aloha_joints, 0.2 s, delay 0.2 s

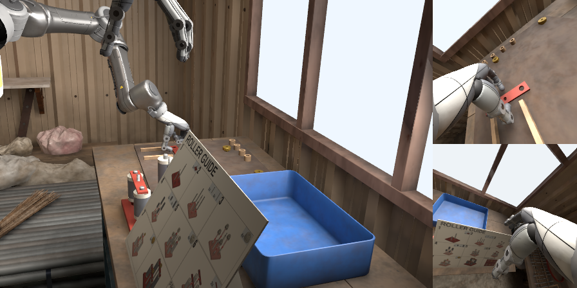R joints 66 82 -28 97 -101 91 -147, 596 -372 470, 0 0 -100, 100 -6 0, 104, tips 9 -10 133, 25 112 135, 7 113 135, -11 113 131. L joints 59 73 -104 115 15 -55 116, 580 374 21, 0 0 -100, -94 -35 0, 21, tips 15 -25 122, 17 -77 123, 7 -47 80, -11 -43 71. Torso joints 781. Base. Camera 715 -1088 569, 0 94 -33, 100 1 4
[1.029, 1.280, -1.813, 1.999, 0.265, -0.953, 2.019, 0.20, 0.015, -0.025, 0.122, 0.017, -0.077, 0.123, 0.007, -0.047, 0.080, -0.011, -0.043, 0.071, 1.157, 1.431, -0.497, 1.699, -1.756, 1.593, -2.572, 1.00, 0.009, -0.010, 0.133, 0.025, 0.112, 0.135, 0.007, 0.113, 0.135, -0.011, 0.113, 0.131, 0.781, 0.000, 0.000, 0.000]

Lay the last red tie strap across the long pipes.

[1.016, 1.268, -1.808, 1.975, 0.254, -0.940, 2.021, 0.12, 0.016, -0.030, 0.122, 0.018, -0.070, 0.123, 0.007, -0.047, 0.080, -0.011, -0.043, 0.071, 1.156, 1.431, -0.497, 1.700, -1.756, 1.593, -2.572, 1.00, 0.009, -0.010, 0.133, 0.025, 0.112, 0.135, 0.007, 0.113, 0.135, -0.011, 0.113, 0.131, 0.781, 0.000, 0.000, 0.000]
